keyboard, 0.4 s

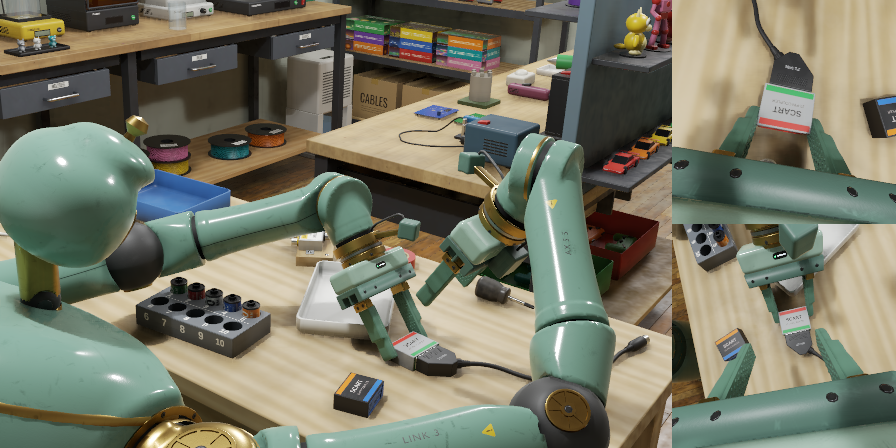R 153 476 985, -40 84 37, 68 1 73, 69. L 111 594 1046, 45 79 -43, -69 0 -72, 54. Camera 1451, 1 38 93, 100 -3 0

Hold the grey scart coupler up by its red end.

L> a8 r57 s1 x10
